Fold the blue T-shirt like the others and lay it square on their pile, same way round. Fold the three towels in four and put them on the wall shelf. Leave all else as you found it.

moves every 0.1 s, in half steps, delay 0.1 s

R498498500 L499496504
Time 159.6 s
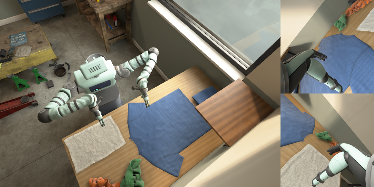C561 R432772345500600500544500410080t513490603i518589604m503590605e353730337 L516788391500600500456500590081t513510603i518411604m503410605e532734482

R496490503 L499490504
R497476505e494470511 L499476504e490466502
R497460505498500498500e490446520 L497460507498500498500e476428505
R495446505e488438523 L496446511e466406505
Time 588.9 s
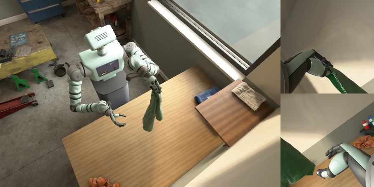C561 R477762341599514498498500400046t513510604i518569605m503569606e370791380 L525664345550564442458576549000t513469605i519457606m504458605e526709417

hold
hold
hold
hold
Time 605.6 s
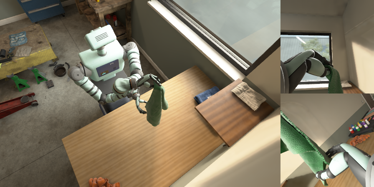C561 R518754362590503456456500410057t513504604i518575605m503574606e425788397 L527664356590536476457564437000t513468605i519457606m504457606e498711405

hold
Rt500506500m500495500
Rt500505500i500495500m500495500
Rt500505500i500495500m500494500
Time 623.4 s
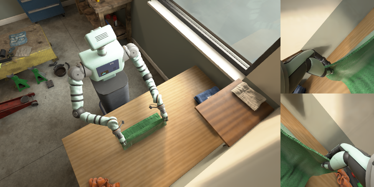C561 R476803308520592465547460421000t513531605i519540605m507542606e384777362 L558804357521592466453540579000t513468605i519458606m504458605e522792460

R481522535491500494500 L480524533489500494500
R480526533491500494500 L480524533491500494500
R480526533489500494500e473522526 L480526533491500494500
R480526533489500494500 L480526533491500494500
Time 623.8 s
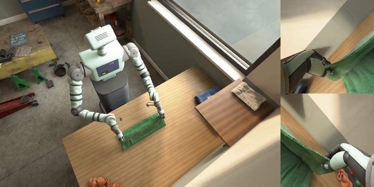C561 R472809315525587458545451425000t513531605i519540605m507542606e377784369 L554809364525587458455549575000t513468605i519458606m504458605e517797471

R481524528491500494500 L481524528491500494500
R484524524493500495500 L485524526491500494500
R488524521493500495500 L486524521493500495500
R488524521493500495500 L488524519493500497500
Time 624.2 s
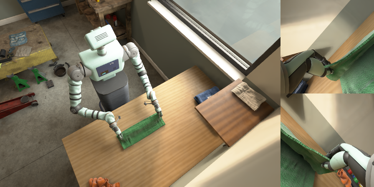C561 R468815321528583452542444429000t513531605i519540605m507542606e372788375 L550815370529583452457556571000t513468605i519457606m504458605e510801479

R488524521493500495500 L490522519493500495500
R488522519493500495500 L488522521493500495500
R490514512 L491514516
hold
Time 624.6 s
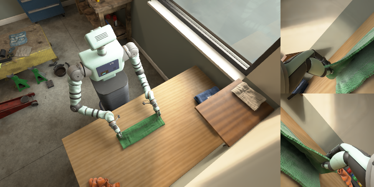C561 R466820325531579447540439432000t513531605i519540605m507542606e370792381 L548821374531579448459561568000t513468605i519457606m504458605e504803483

hold
hold
R500496502
hold
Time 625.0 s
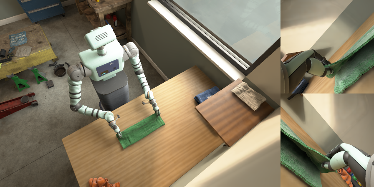C561 R465821326531579447540439432000t513531605i519540605m507542606e370792381 L548821374531579448459561568000t513468605i519457606m504458605e503803484

hold
R497504505498500498500 L499504504498500498500
R497510507 L497512507
R497512507498500498500 L495514507498500498500
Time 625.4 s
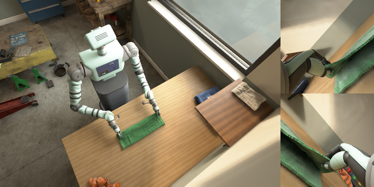C561 R465821326531579447540438432000t513531605i519540605m507542606e370793382 L548821375532579447459561568000t513468605i519457606m504458605e503803484

R498514509498500498500e500502502 L495512507498500498500
R498514509498500498500 L496512509498500498500
R497512507496500499500 L496512509498500498500
L497506505
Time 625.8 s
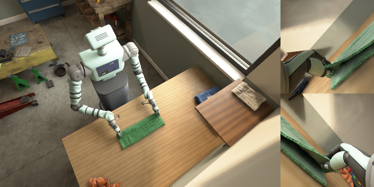C561 R465825327533577445539437433000t513531605i519540605m507542606e370794383 L547825376532577446460563566000t513468605i519457606m504458605e500804485

R498500502 L498500502
hold
hold
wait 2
R498494502502500500500t502520492i497490495m497492495 Lt501480492i497512495m500505497
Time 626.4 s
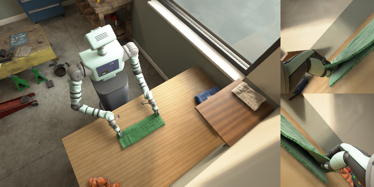C561 R465826328533577445539436434000t513531605i519540605m507542606e370794384 L546827377533577445460564566000t513468605i519457606m504458605e498804485

R499492504t501505497i499504500m497504498 L498494502t500495497i499498499m499493499
R497492505500500502500t500487500i499520502m498517500 L499492504t500513499i500482500m499483500
R496492503500500502500t501481500i500523501m500520500 L499492504502500502500t500520500i502477500m500480500
R498492502502500502500t500479500i499524499m500517500 L499492504t500522500i501477499m500482500
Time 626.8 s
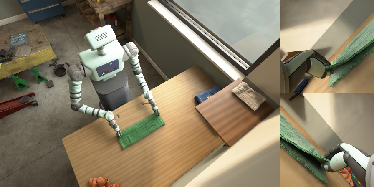C561 R465826328532577445540437434011t513527604i519550606m504551606e369794384 L546826377533577446460563566011t513472604i517449606m503447605e499804486

R498492502t500488500i499512499m500512499 L496490503t500512500i500488499
R496492503 L496492503502500502500i500497500
R496492503502500502500t500499500 L496492503
R497490505505500503500m500501500 L497488505504500501500e518496509
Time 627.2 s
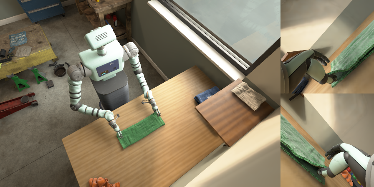C561 R464825329531578446540438433043t512511605i518567605m503566605e369794384 L546825377532579447459562567043t512489604i518433605m503433605e500804486

R496486509507500503500 L496486509507500503500e525494511
R494484511509500504500 L494484511507500507500t500499500e520494510
R492482512509500506500 L494482511510502508500e520494508
R488476511512500508500 L492476510512504508500e528492506
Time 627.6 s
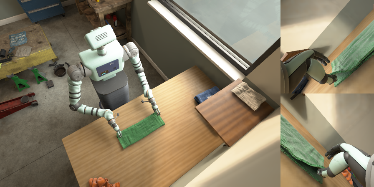C561 R463822330529582451542443429043t513511605i518567605m503567605e368793383 L545822379529582451457557570042t513488604i518434606m503433605e504803488

R485470507512500508500 L491470508514506507500e538488504
R484462503514500507500 L493462506514510507500e549484502
R482458502516500509500 L493458504516514507500e555480499
R480456502517500511500 L493456504516514509500e556476493
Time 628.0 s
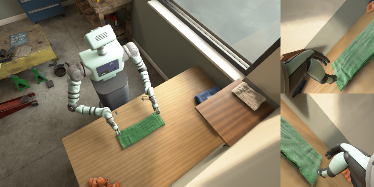C561 R460816332524588460545453424043t513512605i518567605m503567605e365791380 L543816381522588459459547579042t513488604i518434606m503433605e512800490

R480458502514500509500 L493458504516514509500
R488472502 L494472501
R496488503502500502500 L496488501
R498496502
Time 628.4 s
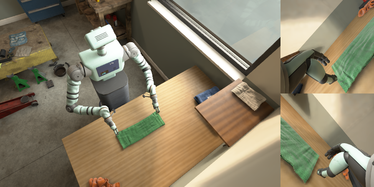C561 R457809332520593468547462420043t513512605i518567605m503567605e364788377 L542810381515593466464537585042t513488604i518434606m503433605e521796488

hold
hold
B499502494
B497507484
B494512473
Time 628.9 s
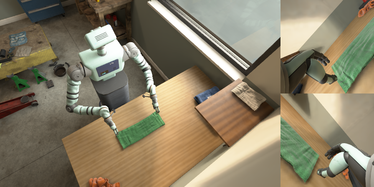C561 R456809332519593468547462420043t513512605i518567605m503567605e363788378 L541810381515593465464537586042t513488604i518434606m503433605e522796487

R501496506 B492517462
B491521452
B489525444
B488528437
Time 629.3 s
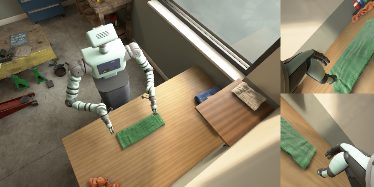C561 R446809337516593466537462415043t513512605i518567605m503567605e359788392 L536809375511593464474538589042t513488604i518434606m503433605e529796483

B487530430
B486532426
B486533424
B486534423
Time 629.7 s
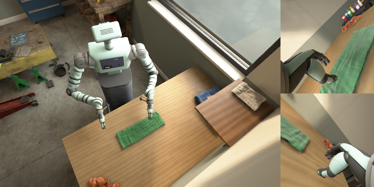C561 R429809347508593463519462409043t513512605i518567605m503567605e355788419 L525810366503593463493538592042t513488604i518434606m503433605e540796473

B486533425
B487532428
B488530432
B488527438
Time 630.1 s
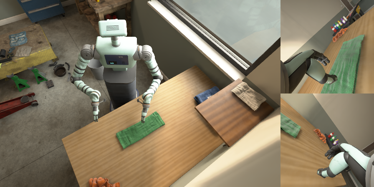C561 R413809363499593462498462407043t513512605i518567605m503567605e358788450 L511810359494593463515538591042t513488604i518434606m503433605e550796460

B489523445
B491520454
B493516465
R498498500 B495511475
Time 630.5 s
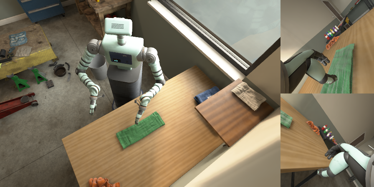C561 R404809376493593463482462409043t513512605i518567605m503567605e364788472 L500810356488593464530538588042t513488604i518434606m503433605e555796448

B498506486
hold
hold
hold
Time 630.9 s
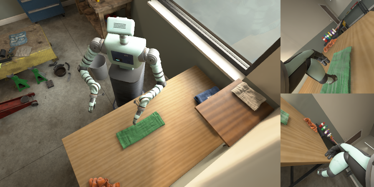C561 R402809380491593463477462410043t513512605i518567605m503567605e367788477 L496810355486593465534538586042t513488604i518434606m503433605e557796445

hold
L503496504
hold
hold
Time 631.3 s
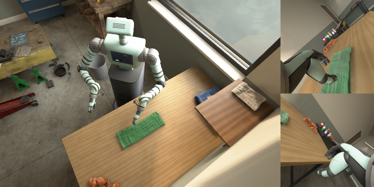C561 R401809380491593463477462410043t513512605i518567605m503567605e367788477 L496810355486593465534538586042t513488604i518434606m503433605e557796445

hold
hold
L505502493505512497500t500505500i500495499m500495500
L513506483511524492500t500511500i500489499m500490500
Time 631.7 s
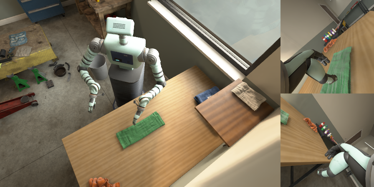C561 R401809380491593463477462410043t513512605i518567605m503567605e367788477 L496810355486593465534538586042t513488604i518434606m503433605e557796445

L516506476512526491500t500512500i500489500m500489500
L516506476512526491500i500492500
L514506479512528491500
L514504479514526491500
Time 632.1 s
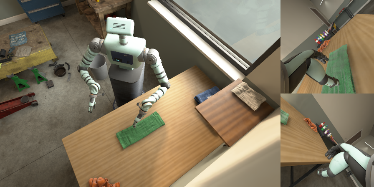C561 R401809380491593463477462410043t513512605i518567605m503567605e367788477 L499812350487596476552527581064t512499605i518422605m503422605e565787434

L514504479514526491500
L514506479512528491500
L512508481512526491500
L512512481511526492500
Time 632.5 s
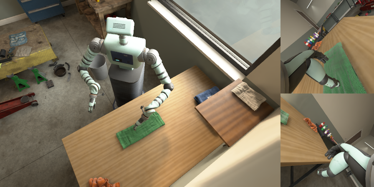C561 R401809380491593463477462410043t513512605i518567605m503567605e367788477 L502814346490599488570515570066t512500604i518421605m503421605e569777423

L509518484509526492500
L507524486509526492500
L504526491507520493500
L503524495503512495500
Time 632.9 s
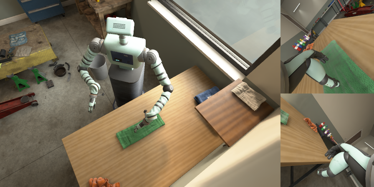C561 R401809380491593463477462410043t513512605i518567605m503567605e367788477 L504819342495600497583505555066t512500604i518421605m503421605e565772416

L502518498500506498500
L500518502
L501518504
L498516502
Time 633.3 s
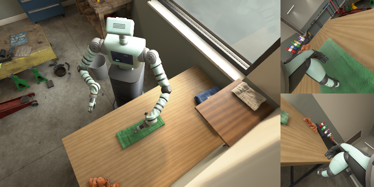C561 R401809380491593463477462410043t513512605i518567605m503567605e367788477 L505825341497600499587503550066t512500604i518421605m503421605e562774415

L498508502
hold
hold
hold
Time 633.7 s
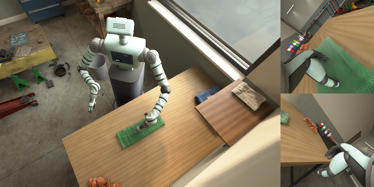C561 R401809380491593463477462410043t513512605i518567605m503567605e367788477 L505827341497600499586503550066t512500604i518421605m503421605e561775415

L503498504
L507502505500500498500
L507504507
L505504505
L503506504
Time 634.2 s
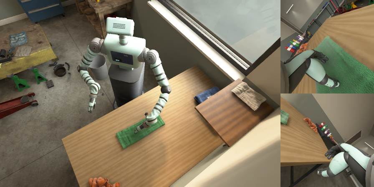C561 R401809380491593463477462410043t513512605i518567605m503567605e367788477 L506828341498600498586502550066t512500604i518421605m503421605e562775416

L501508504
hold
hold
L500500502t501497500i500504500m500503500
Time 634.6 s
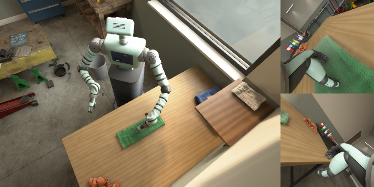C561 R401809380491593463477462410043t513512605i518567605m503567605e367788477 L506830342498600498586502550066t512500604i518421605m503421605e561775416

Lt501495500i500506500m500505500
Li500506500m500505500
Lt500494500i500506500m500505500
Lt500494500i500506500m500505500
Lt500494500i500506500m500505500
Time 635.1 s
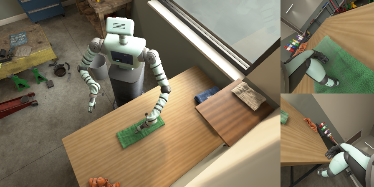C561 R401809380491593463477462410043t513512605i518567605m503567605e367788477 L506830342498600498586502550059t513497604i518426605m503426605e561775416

Lt500494500i500506500m500505500
Lt500494500i500506500m500505500
Lt500494500m500505500
Lt500494500i500505500m500504500
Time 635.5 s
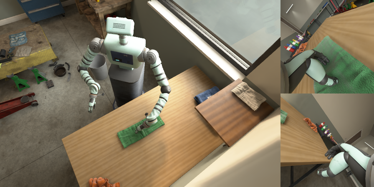C561 R401809380491593463477462410043t513512605i518567605m503567605e367788477 L506830342498600498586502550049t512493604i518432605m503431605e561775416

Lt501494500i500505500m500504500
Li500505500m500504500
Lt501495500i500505500m500504500
Lt500495500i500505500m500504500
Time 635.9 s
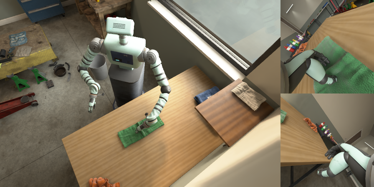C561 R401809380491593463477462410043t513512605i518567605m503567605e367788477 L506830342498600498586502550040t512489604i518437605m503436605e561775416

Li500505500m500504500
Lt500495500i500505500m500504500
Li500505500m500504500
Lt500495500i500505500m500504500
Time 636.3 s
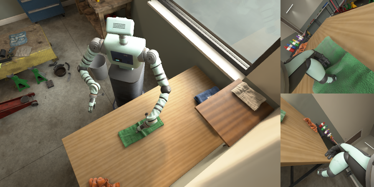C561 R401809380491593463477462410043t513512605i518567605m503567605e367788477 L506830342498600498586502550033t512487604i518441605m503440605e561775416

Lt500495500i500506500m500504500
L500500502502500500500t500494500i500506499m500504500
Lt501494500i500507500m500504501
L500502502500500500500t501494500i500507500m500504501
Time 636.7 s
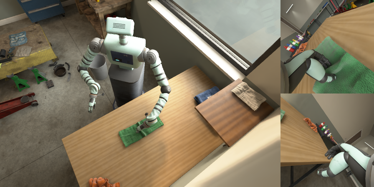C561 R401809380491593463477462410043t513512605i518567605m503567605e367788477 L506830342498600499586502550027t512484605i518445606m503444605e561775416

Lt501494500m500505500
Lt500493500i500509499m500506500
Lt500492500i500509499m500506500
Lt500497499i500510498m500506499
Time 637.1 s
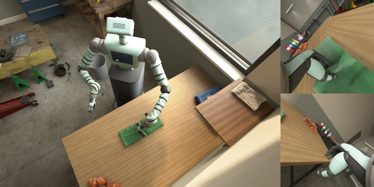C561 R401809380491593463477462410043t513512605i518567605m503567605e367788477 L506830342498600499586502550020t512481605i518450607m503448606e561775416

Li500509498m500507499
Lm500507499
hold
Lm500507499
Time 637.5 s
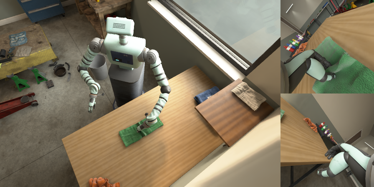C561 R401809380491593463477462410043t513512605i518567605m503567605e367788477 L506830341498600499586502550013t512482605i519458606m503454606e561775416

Lm500507499
Lt501491499i499504499m500503498
Lt502480495i498510495m501506496
Lt503470490i497517491m501509494
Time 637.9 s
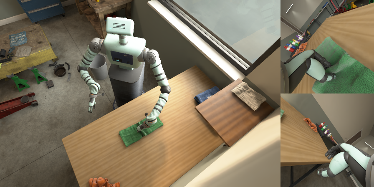C561 R401809380491593463477462410043t513512605i518567605m503567605e367788477 L506830342498600499586502550011t512482605i519459605m503458606e561775416

Lt504468489i497517491m501510495
L500500502t504469489
Lt504469489
Lt504469488i497518490m502509495
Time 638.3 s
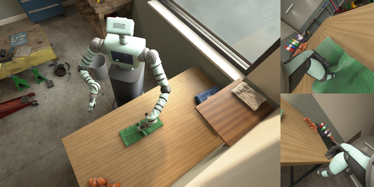C561 R401809380491593463477462410043t513512605i518567605m503567605e367788477 L506830342498600499586502550005t512479605i518461604m502460605e561775416

Lt504469488m502510495
hold
Lt504468488
hold
Lm502510495
hold
Lm502511494
hold
Lt504467487
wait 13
L500488502
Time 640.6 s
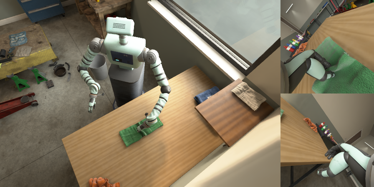C561 R401809380491593463477462410043t513512605i518567605m503567605e367788477 L506830342498600499586502550004t512478605i518461604m503461606e561775416

L500474502
L498468502
L498464502
L500464502
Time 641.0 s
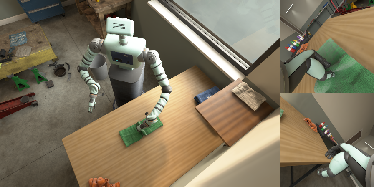C561 R401809380491593463477462410043t513512605i518567605m503567605e367788477 L506825342498600499586502550004t512478605i518461605m503461606e563774415

L500464502
L500464502
L498468502
L498480502500500502500
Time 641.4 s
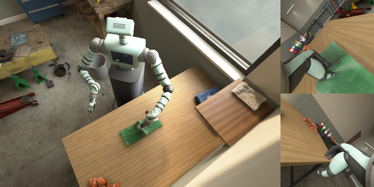C561 R401809380491593463477462410043t513512605i518567605m503567605e367788477 L506818342498600499586502550004t512477605i518461605m503461606e565771415

hold
hold
hold
L500474502498500500500
L500450502
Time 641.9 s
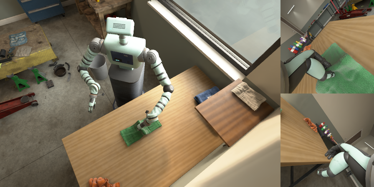C561 R401809380491593463477462410043t513512605i518567605m503567605e367788477 L506816342498600499586503550004t512477605i518461605m503461606e566770414

L499442504
L501442504500500502500
L500442502498500502500
L500444502498500502500
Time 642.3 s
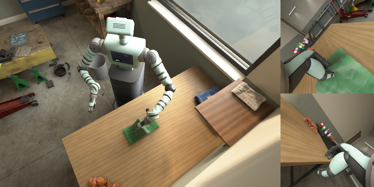C561 R401809380491593463477462410043t513512605i518567605m503567605e367788477 L506807342497600498586503551004t512477605i518461605m503461606e569765413

L498444502
L498442502498498502500
L501442504497494505500
L501442506495492507500
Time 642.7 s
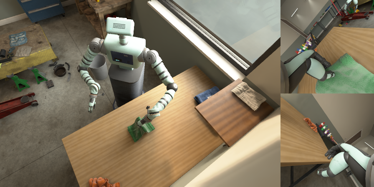C561 R401809380491593463477462410043t513512605i518567605m503567605e367788477 L506793342495600497586506551004t512477605i518460605m503461606e572759412

L503442505495490507500
L503444504495490505500
L501444504495490507500
L501444506495490507500e509486502
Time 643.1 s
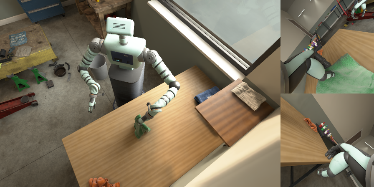C561 R401809380491593463477462410043t513512605i518567605m503567605e367788477 L507781342491599493581511557004t511477605i518460605m503461606e575755413

L501444506495490507500
L501444506495490507500
L501442506495490505500
L501446506495490505500
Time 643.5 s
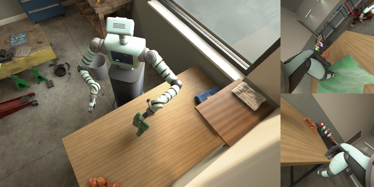C561 R401809380491593463477462410043t513512605i518567605m503567605e367787478 L507769343487598489576518563004t511477605i518460605m503460606e578751414

L501468504
hold
L498496502
L498496502
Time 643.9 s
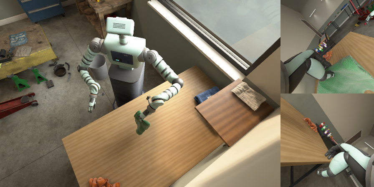C561 R401809380491593463477462410043t513512605i518567605m503567605e367787478 L507763343485598486573521566004t511477605i518460605m503460606e580747414

hold
hold
hold
hold
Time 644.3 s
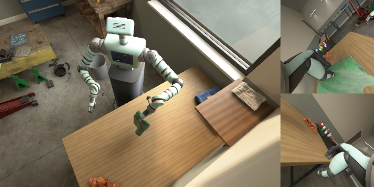C561 R401809380491593463477462410043t513512605i518567605m503567605e367787477 L507763343485598486573521565004t511477605i518460605m503460606e580747414

hold
hold
R500494502e507506503 L498492502
R500482502e534516515 L499480504e504476501
